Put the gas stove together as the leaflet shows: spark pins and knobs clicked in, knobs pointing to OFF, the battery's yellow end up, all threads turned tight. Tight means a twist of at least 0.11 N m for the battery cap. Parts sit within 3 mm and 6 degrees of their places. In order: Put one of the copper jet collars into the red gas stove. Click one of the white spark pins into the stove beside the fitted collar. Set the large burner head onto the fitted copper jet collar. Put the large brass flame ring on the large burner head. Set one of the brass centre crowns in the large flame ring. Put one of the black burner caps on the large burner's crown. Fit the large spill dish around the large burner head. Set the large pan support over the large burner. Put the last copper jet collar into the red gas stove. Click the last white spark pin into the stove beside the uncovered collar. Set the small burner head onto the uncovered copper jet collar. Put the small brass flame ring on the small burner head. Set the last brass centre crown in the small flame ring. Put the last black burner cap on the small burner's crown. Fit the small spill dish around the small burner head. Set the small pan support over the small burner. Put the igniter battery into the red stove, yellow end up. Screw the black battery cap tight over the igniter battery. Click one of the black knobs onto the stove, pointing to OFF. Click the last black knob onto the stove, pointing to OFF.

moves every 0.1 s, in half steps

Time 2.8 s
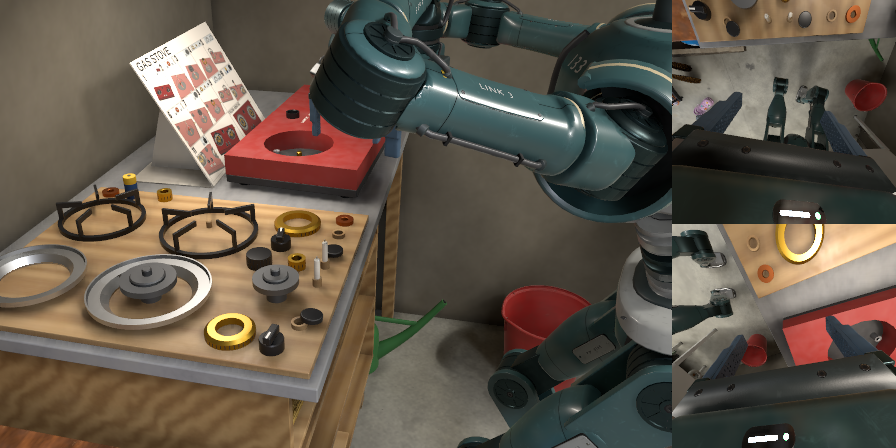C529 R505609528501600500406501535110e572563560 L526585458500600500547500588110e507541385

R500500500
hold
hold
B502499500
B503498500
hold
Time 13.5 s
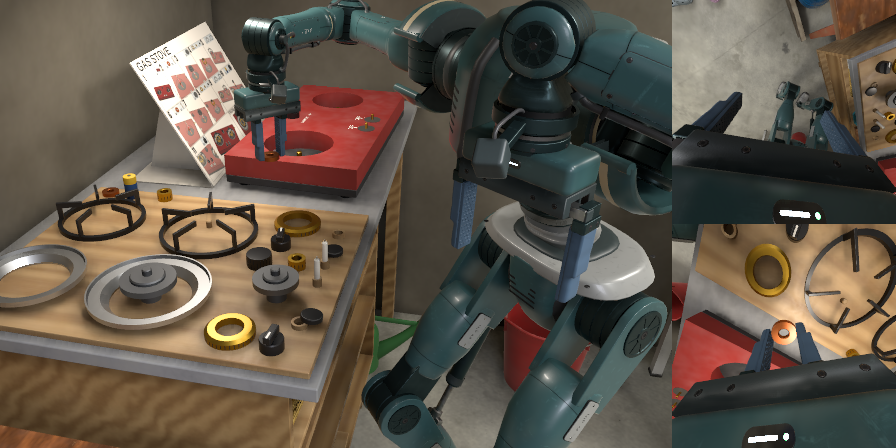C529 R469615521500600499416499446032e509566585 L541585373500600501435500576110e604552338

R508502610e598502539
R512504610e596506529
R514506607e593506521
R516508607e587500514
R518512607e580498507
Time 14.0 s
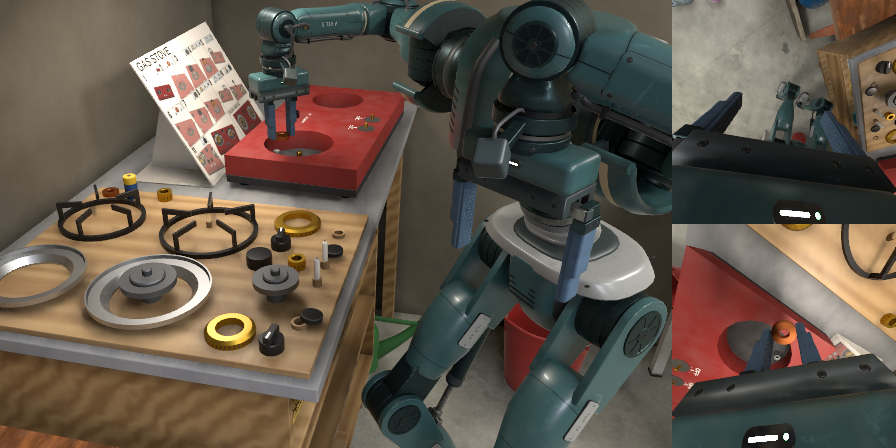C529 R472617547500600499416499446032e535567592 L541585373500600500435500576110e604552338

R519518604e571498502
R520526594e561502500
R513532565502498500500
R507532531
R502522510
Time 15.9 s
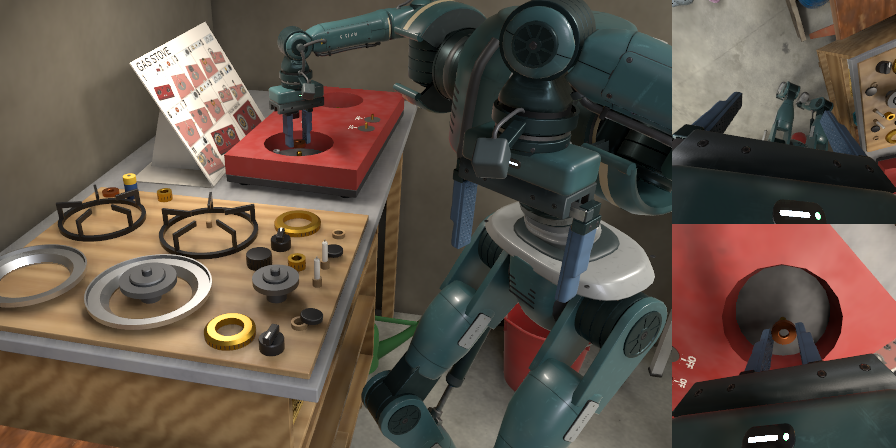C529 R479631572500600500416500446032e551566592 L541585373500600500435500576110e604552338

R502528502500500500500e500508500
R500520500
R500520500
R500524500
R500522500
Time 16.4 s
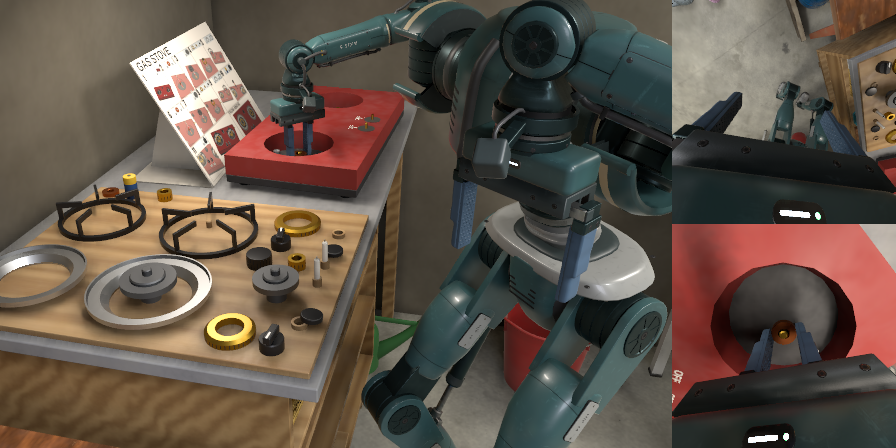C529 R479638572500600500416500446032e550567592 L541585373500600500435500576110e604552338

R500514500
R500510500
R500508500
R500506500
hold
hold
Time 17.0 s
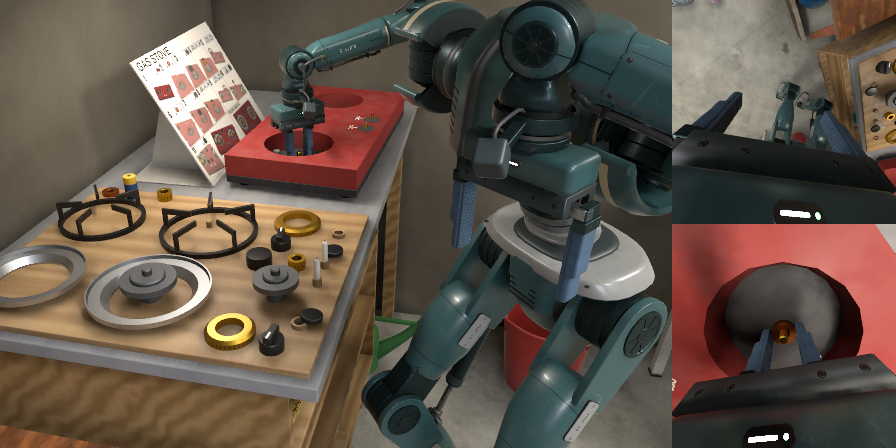C529 R479640572500600500416500446032e549567592 L541585373500600500435500576110e604552338

R500500500500500500511
hold
hold
hold
R500488500
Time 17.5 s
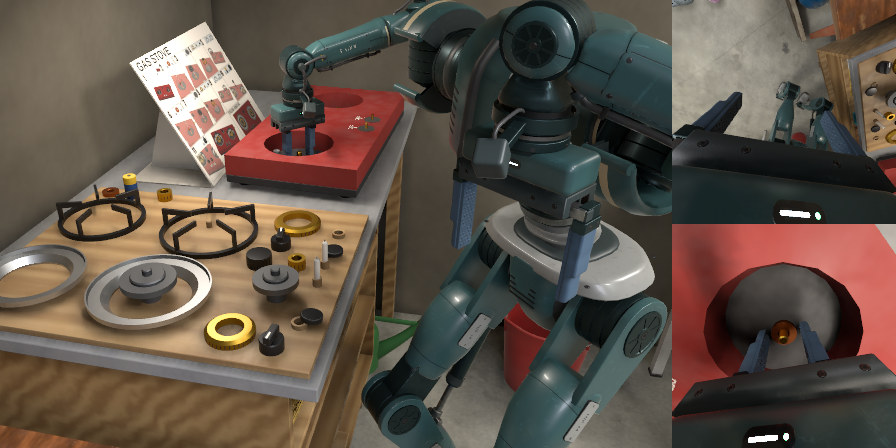C529 R479640572500600500416500446043e549567592 L541585373500600500435500576110e604552338

R500466500e506502499
R498442490e504502501
R491422473e494500501
R483426448500500500481
R476446419
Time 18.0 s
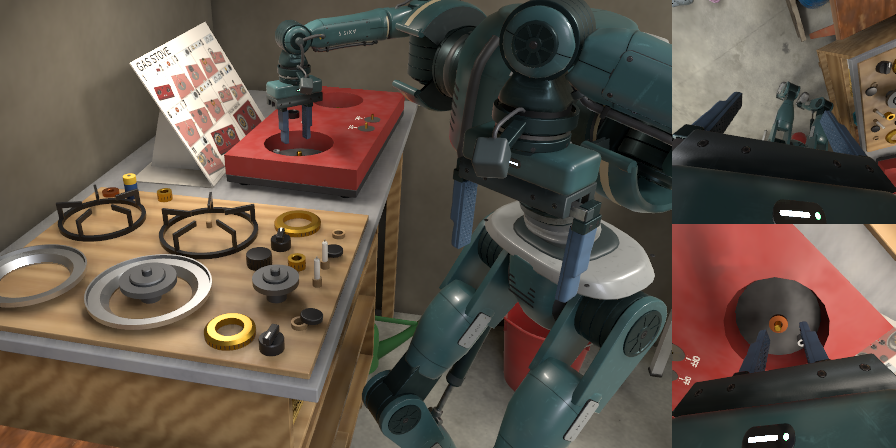C529 R478625566499600500416500446038e548567592 L541584373500600500435500576110e605551338

R474468401
R472480393e410506497
R476486390
R480488390
R486490389
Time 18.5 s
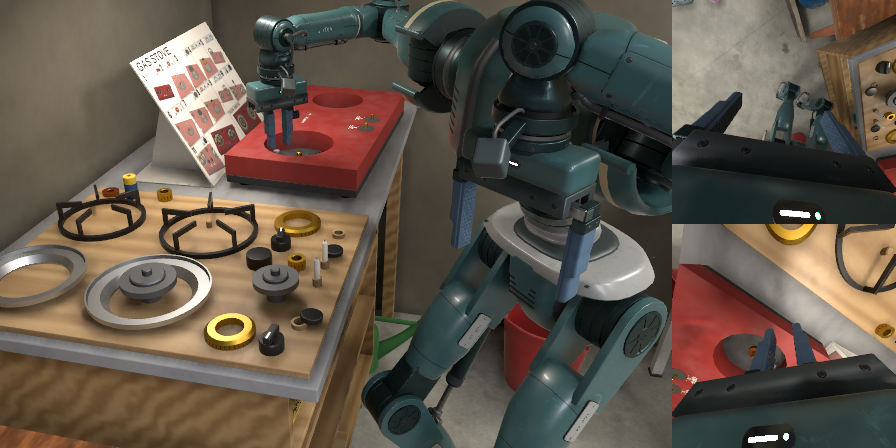C529 R471619538500600501416500446024e525567590 L541584373500600500435500576110e604552338

R490494388
R496496389
R502496388
R508498389
R514500390
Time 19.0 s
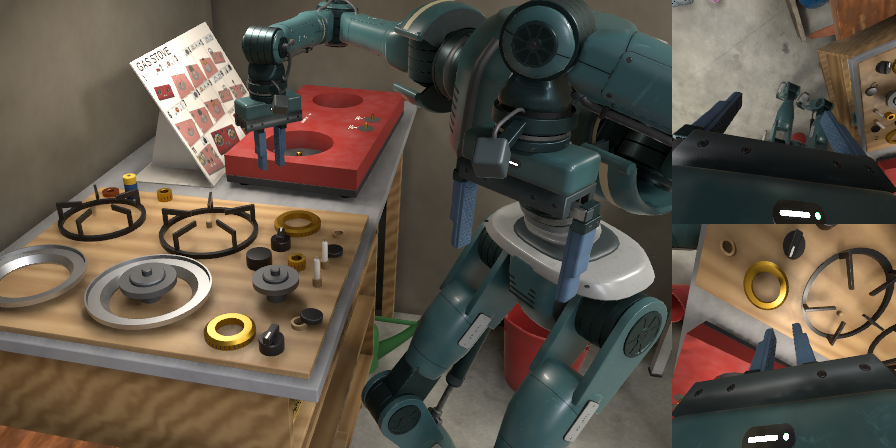C529 R470617509500600501416500446024e498567578 L541585373500600500435500576110e604552338

R521502391e411498426
R527504392e417496416
R533506395e424498409
R540508398e431502402
R544508399e439502399
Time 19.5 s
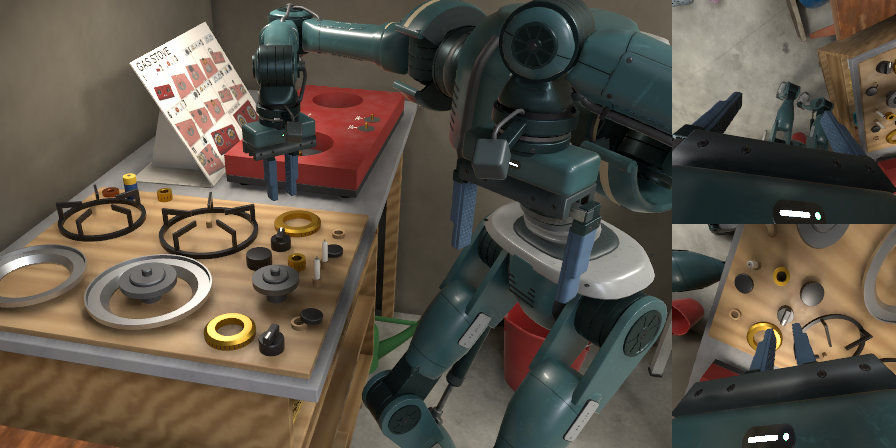C529 R477618483499600501416500446024e476567555 L541585373501600500435500576110e605552338

R550510400e448502391
R553516404
R556524410
R547530429
R528534461
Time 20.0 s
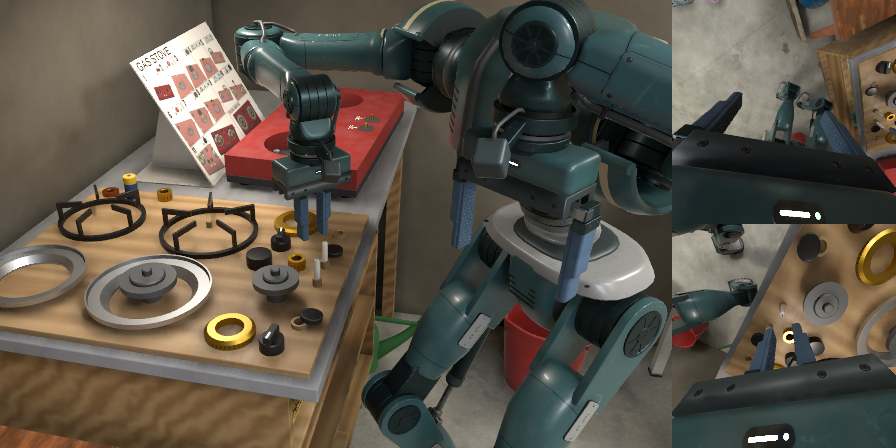C529 R491624457499600501416500446024e466570526 L541585373500600500435500576110e604552338

R512530484498500498500
hold
R500504500
hold
hold
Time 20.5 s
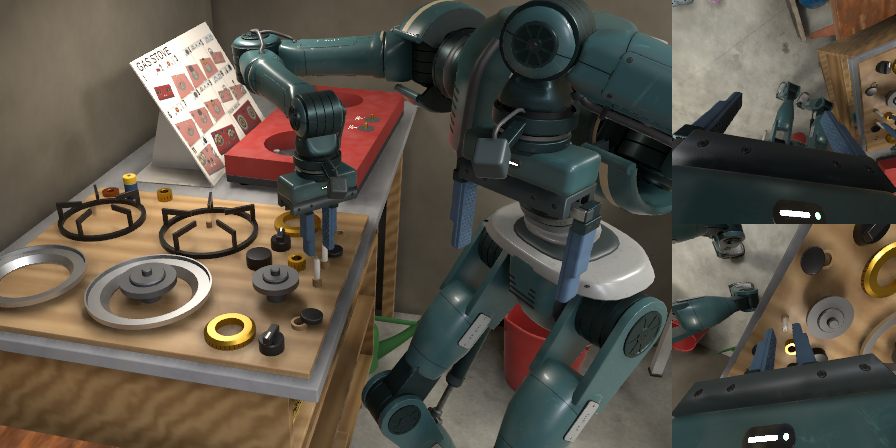C529 R493628455500600500416500446024e466572524 L541585373500600500435500576110e604552338

R495516505
R491532510
R493540507
R498540502
R500534500
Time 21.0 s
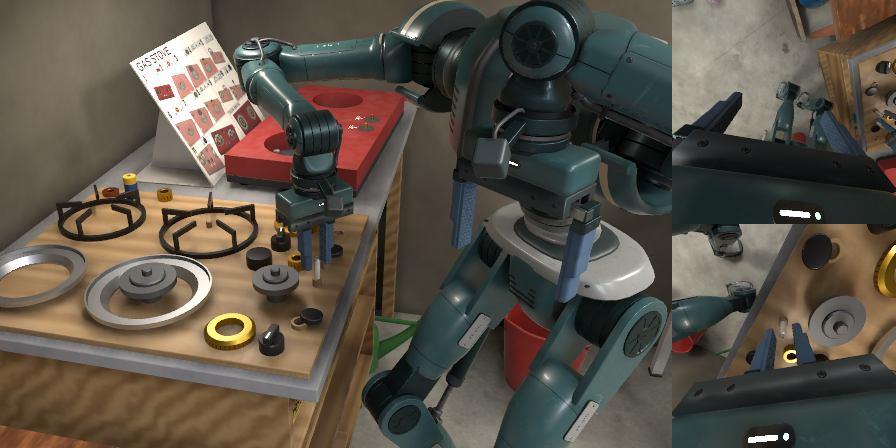C529 R492636456500600500416500446024e466576526 L541585373500600500435500576110e604552338

R500524500
R500512500
hold
hold
R500500500500500500476
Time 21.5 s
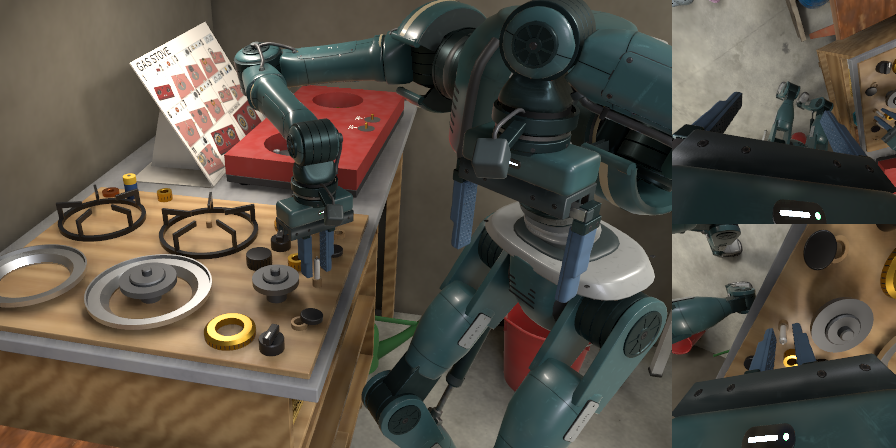C529 R491639456500600500416500446024e466577526 L541585373500600500435500576110e604552338

hold
hold
hold
hold
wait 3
R500480500
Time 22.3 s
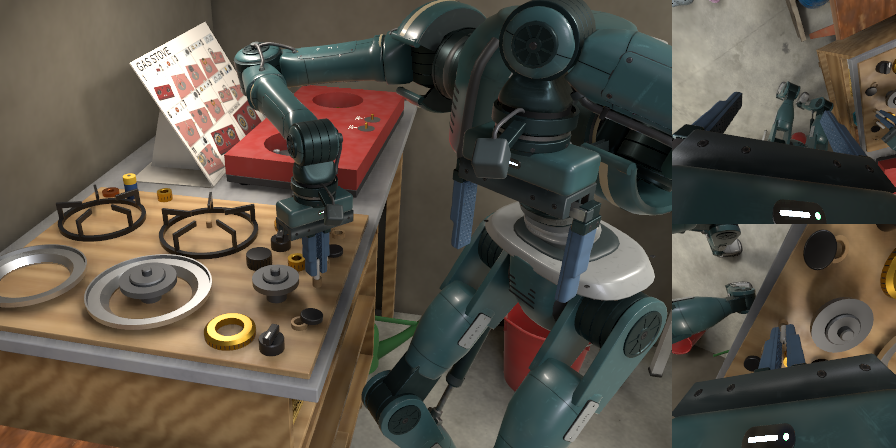C529 R491639456500600500416500446008e466577526 L541585373500600500435500576110e604552338

R495460507
R481450530
R466450554e512464571
R456458576500498500500e524470595
R450466587e536476606
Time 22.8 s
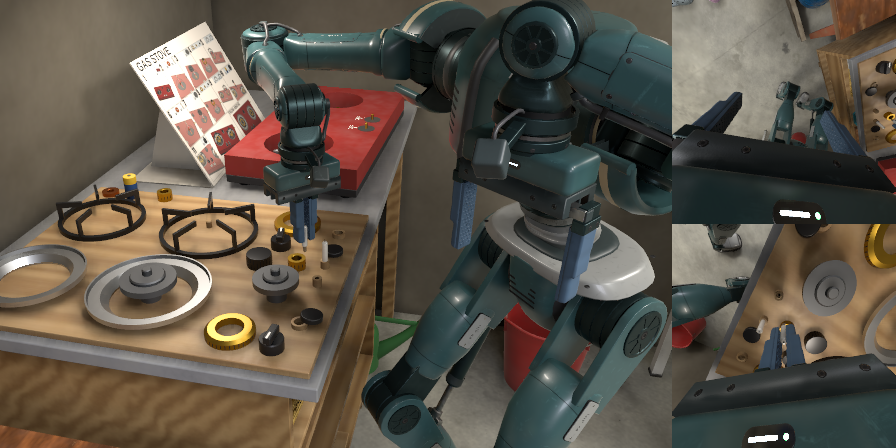C529 R487628464500600499416500446008e469570539 L541585373500600500435500576110e604552338

R451474593502498500500
R453476597502498500500
R459476598502496500500
R462478600
R466480603500498500500
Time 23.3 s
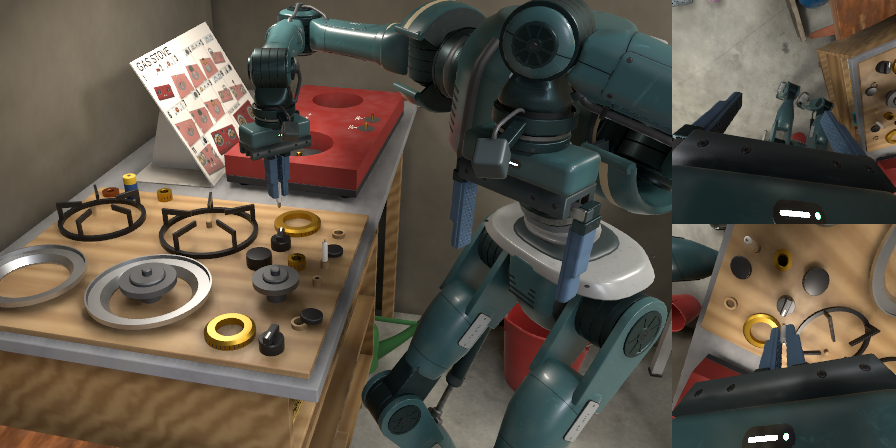C529 R475621489500600500418500443008e484567566 L541585373500600500435500576110e604552338

R469482605500498502500
R475484605502496502500
R479486605502496500500
R483488606500496500500
R486488610
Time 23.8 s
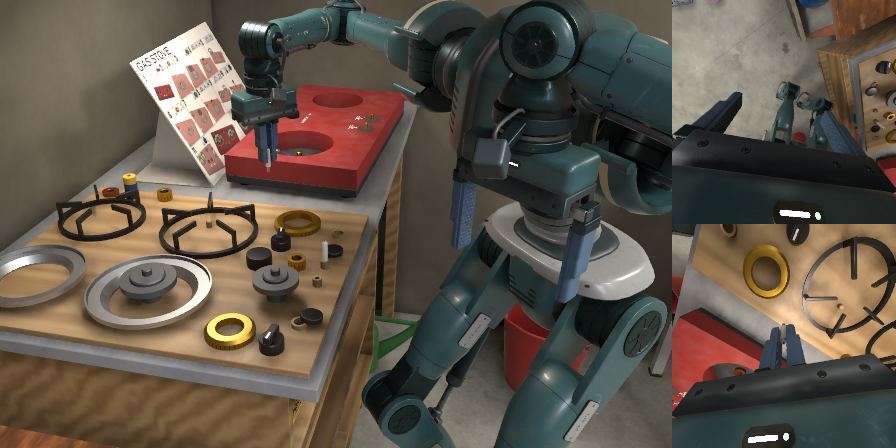C529 R467616520500600499419500441008e507567584 L541585373500600501435500576110e604552338

R488490609502498500500e581506535
R492492609502496500500e574510528
R494494608e573506524
R496496610e568502517
R500500609502496500500e562504510
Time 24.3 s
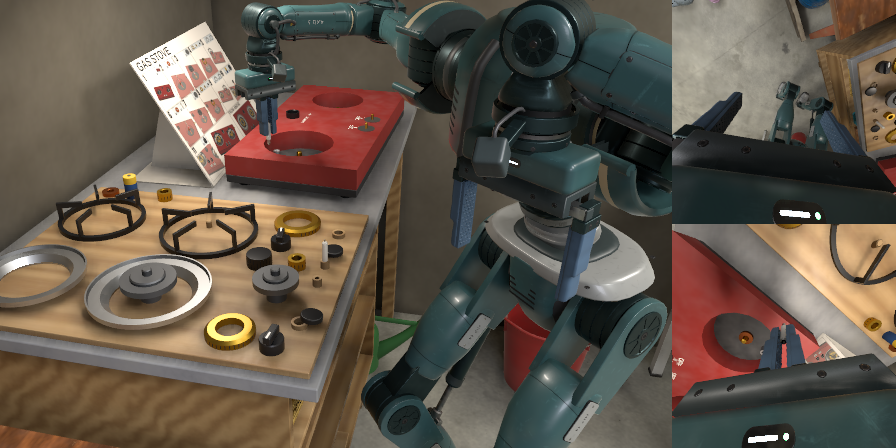C529 R466614549500600499421500439008e527568591 L541584373500600500435500576110e604552338

R501502607e556506507
R501506605e548502506
R502514597500498500500e539498504
R503526564e522502500
R501530532
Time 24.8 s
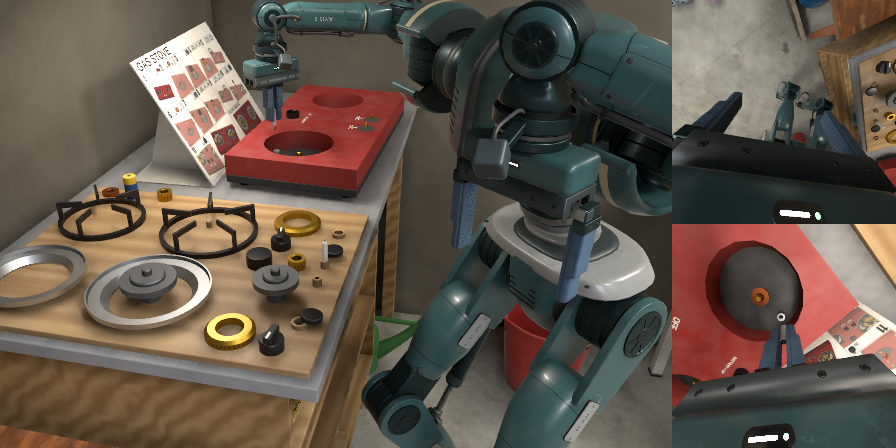C529 R466617574500600499422500437008e539568592 L541585373500600500435500576110e604552338

R500520510
R500508502
hold
hold
R500518500
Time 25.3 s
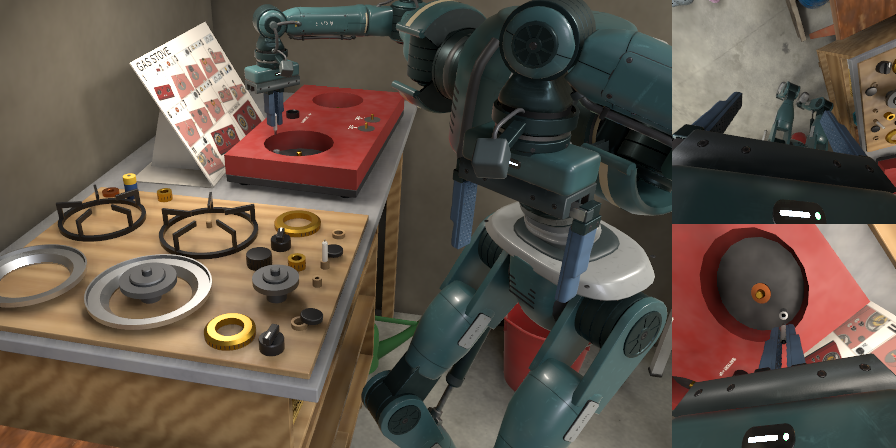C529 R466620575500600500422500437008e539568592 L541585373500600500435500576110e604552338

R500536500
R500544500
R500538500
R500526500
R500518500
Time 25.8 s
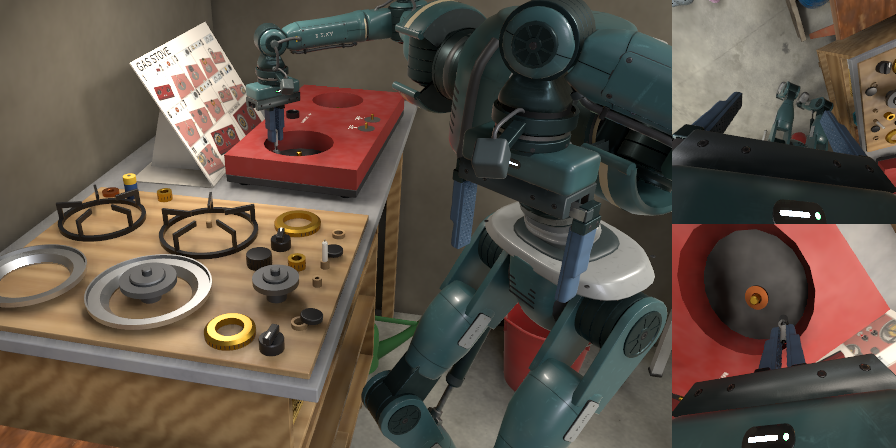C529 R466629575500600500422500437008e539568592 L541585373500600500435500576110e604552338

R500516500
R500516500e502506500
R500518500e500508500
R500520500
R500522500500500500500
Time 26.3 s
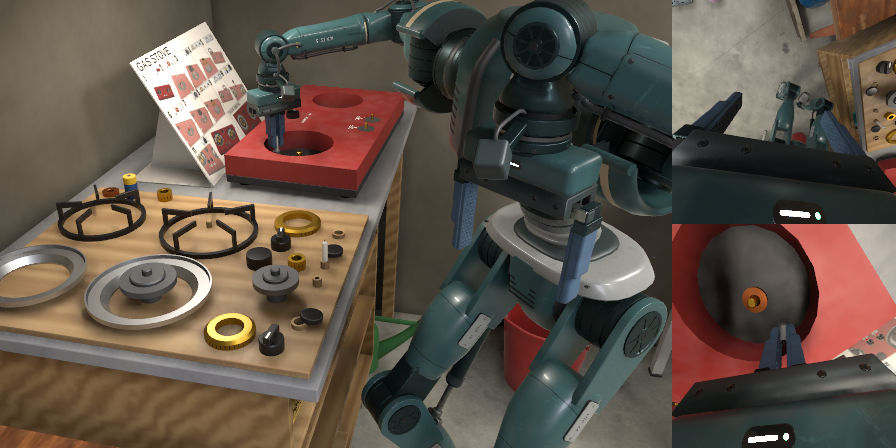C529 R466633576500600500422500437008e539569592 L541585373500600501435500576110e604552338

R500518500
R500518500
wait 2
R500510500
R500502500
R500500500
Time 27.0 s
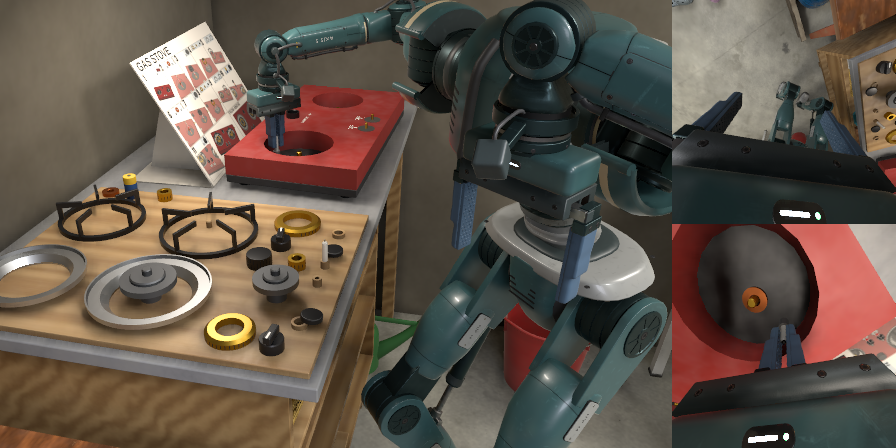C529 R466633576500600500422500437008e539569592 L541585373500600500435500576110e604552338

R500500498500500500510
R500500498500500500509
hold
hold
R500496502
R500476500
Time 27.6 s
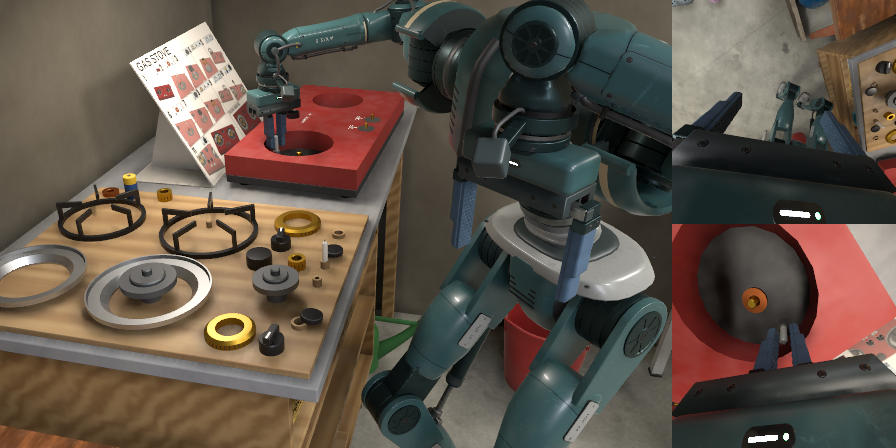C529 R466633575500600500422500437017e539569592 L541584373500600500435500576110e604552338

R498454498
R495440483e492500499
R490438463e482506499
R479452433
R473472407500500500510
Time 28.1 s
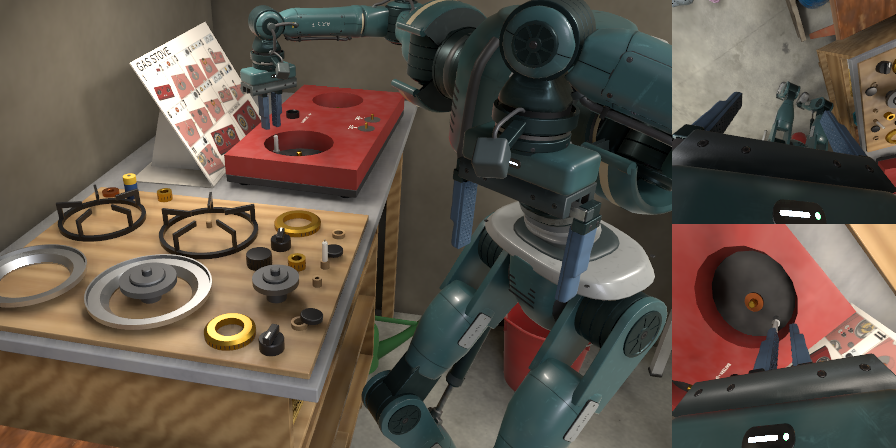C529 R464619568500600500422500437017e535569592 L541584373500600500435500576110e604552338

R468486394
R468490392
R468492392
R468492392
R468494392
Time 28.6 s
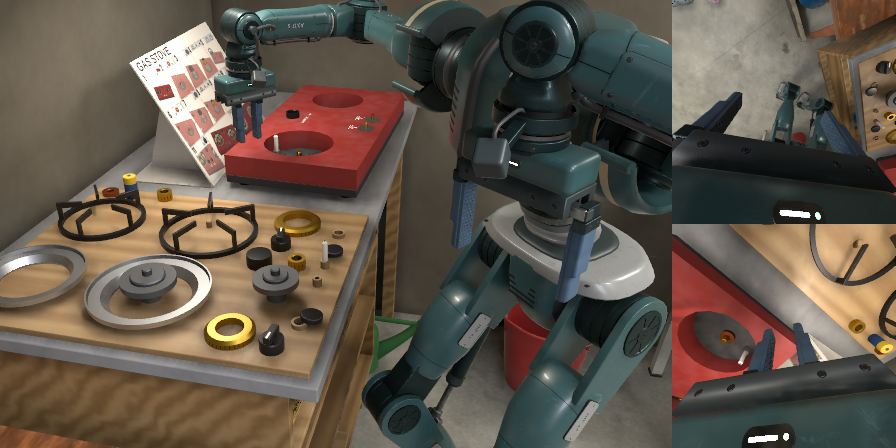C529 R455616539500600500422500437027e513567587 L541585373500600500435500576110e604552338

R470496393
R468498394
R468500392
R468502392
R468502392e423494426 Le502500500
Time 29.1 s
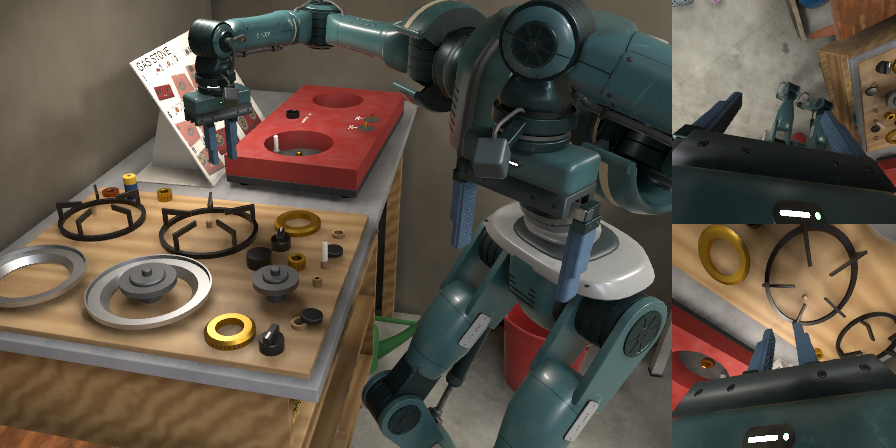C529 R448615514500600500422500437027e490567572 L541585373500600500435500576110e604552338

R468504392
R468504392
R468508394
R468508394
R468510394
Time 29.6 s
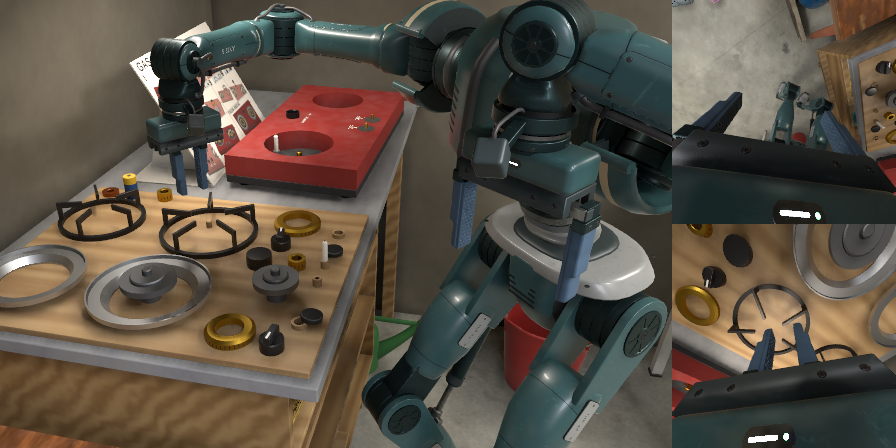C529 R439616485500600500422500437027e472566548 L541584373500600500435500576110e605552338

R468512394
R468514394
R468518394
R471522397
R472528405
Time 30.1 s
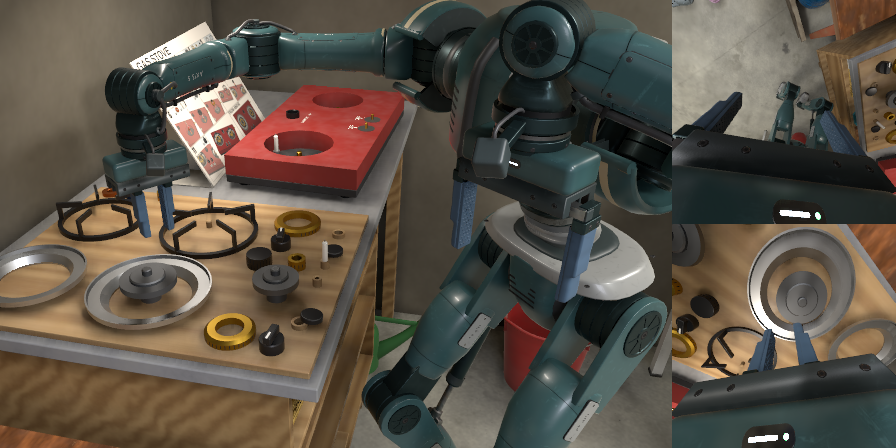C529 R430621454500600500422501437027e465568520 L541585373500600500435500576110e605552338

R479534437
R489536467
R494524491
hold
hold
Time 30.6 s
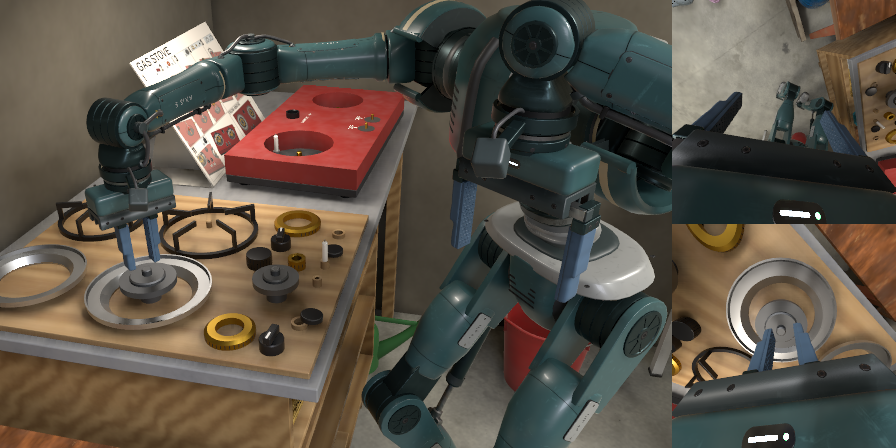C529 R427627445500600500422500437027e465571509 L541585373500600500435500576110e604552338

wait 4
R498500502
hold
hold
hold
R499514508
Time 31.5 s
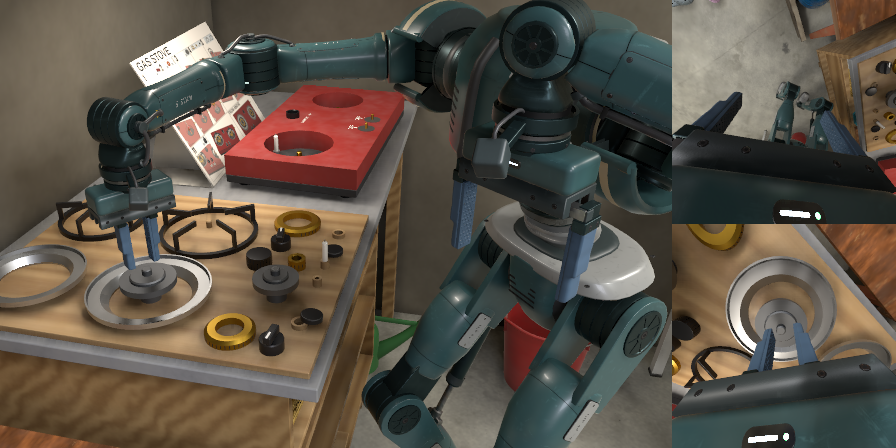C529 R427627445500600500422500437027e465571510 L541585373500600500435500576110e605552338

R500526514
R500530514
R499524506e501504506
R500514500
hold
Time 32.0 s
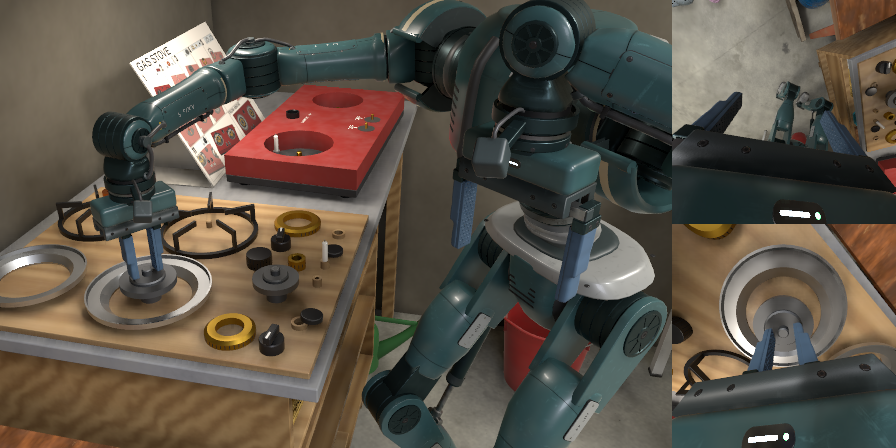C529 R427633447500600500422500437027e465573512 L541584373500600500435500576110e605552338

hold
R500500500500500500473
hold
hold
hold
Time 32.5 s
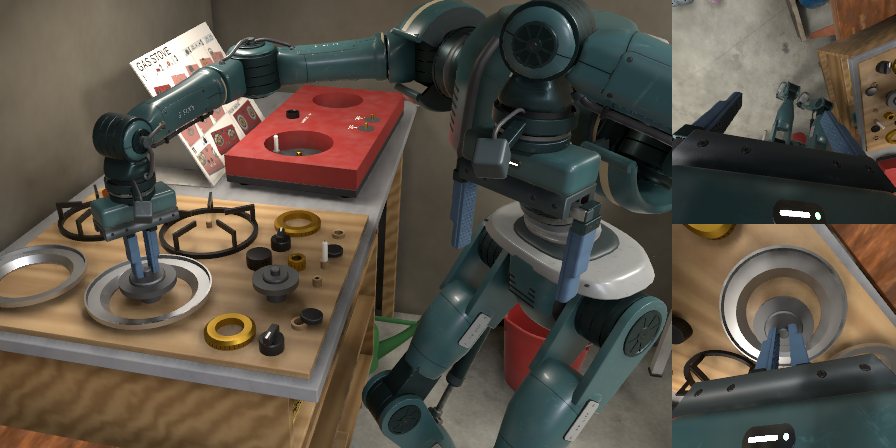C529 R427633447500600500422500437014e465573511 L541585373500600500435500576110e605552338

hold
hold
R500478500
R503456506
R513438530
R524436559
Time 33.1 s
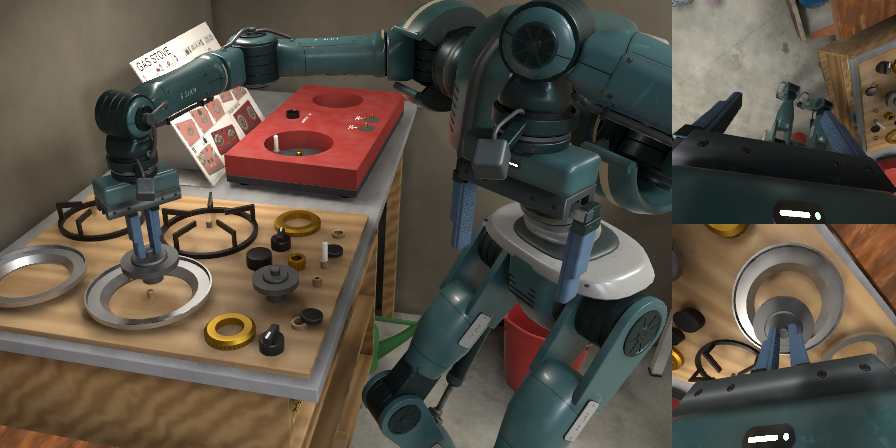C529 R428626450499600500422500437014e465569515 L541585373500600500435500576110e605552338

R532446582
R538458593
R540464597
R543466598
R543468600
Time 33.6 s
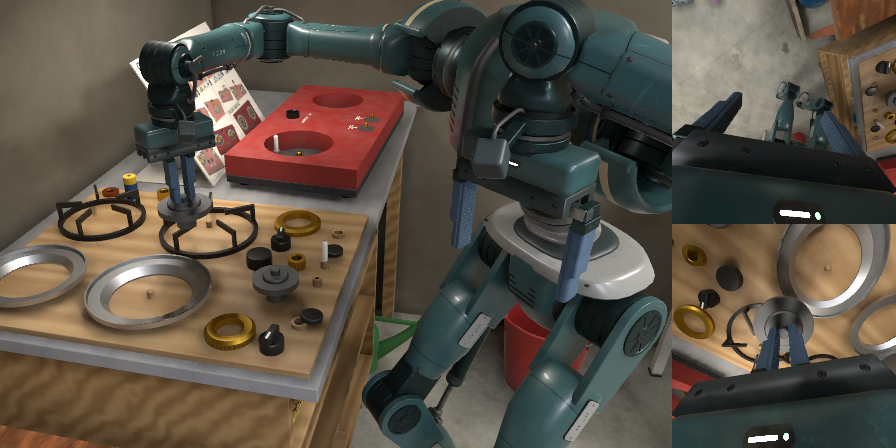C529 R439614476499600500422499437014e469565541 L541585373500600500435500576110e605552338

R541472601
R541476601
R541478603
R541478603
R543480602
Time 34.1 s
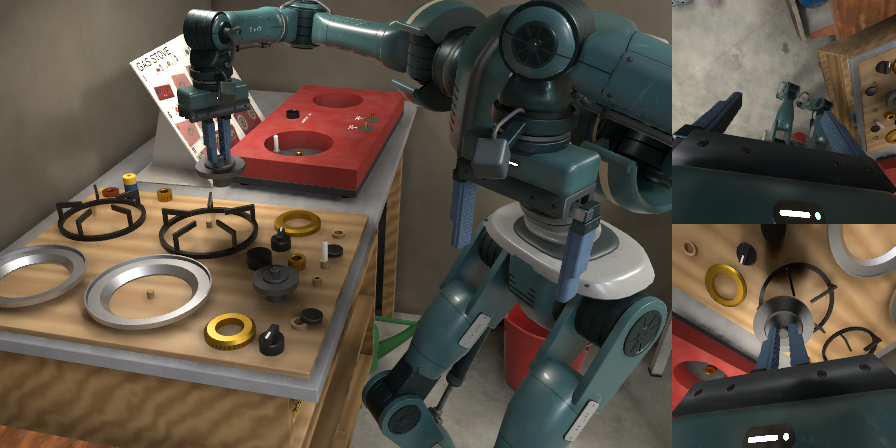C529 R450608502499600500422499437014e484565565 L541585373500600500435500576110e605552338

R543482600
R541484601
R541486603
R543486602
R543488602e596516551
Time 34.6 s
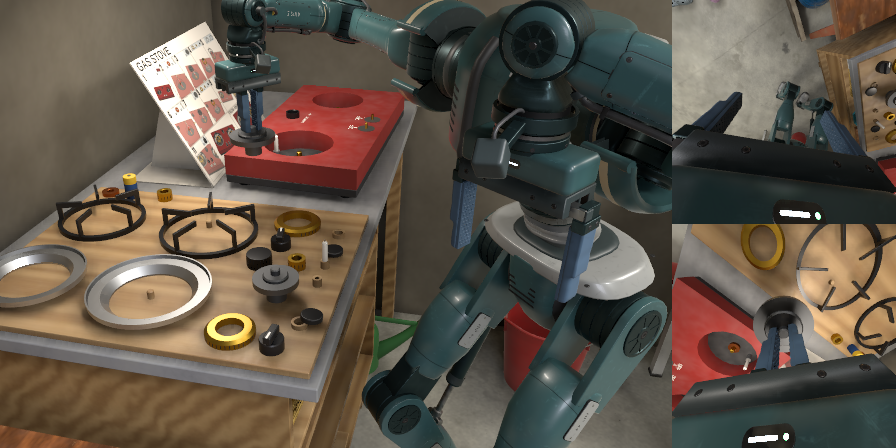C529 R461605529500600500422499437014e506566584 L541585373500600500435500576110e605552338

R541490603e594522539 Le498506498
R541492601e592518531
R541494601e598500526
R543498602e603484522
R541500601e605466511
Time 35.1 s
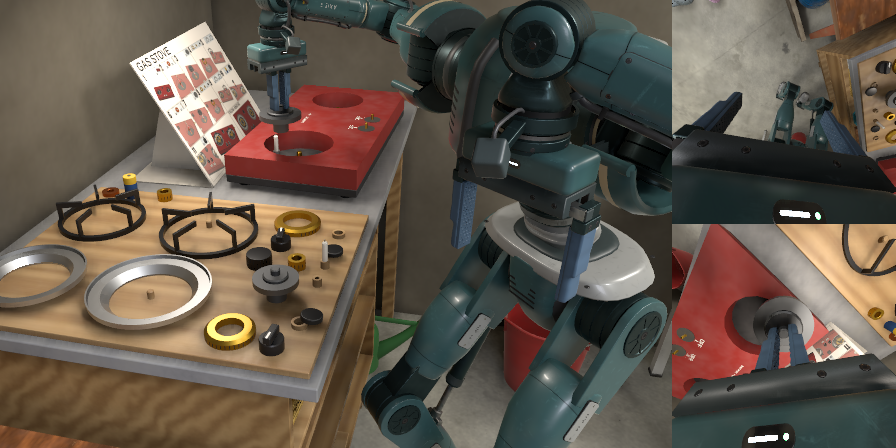C529 R473604556500600500422500437014e533568592 L541584373500600500435500576110e604553338

R540508597e598454502
R537518587e583464497
R524526559e550490496
R511532529
R501522508
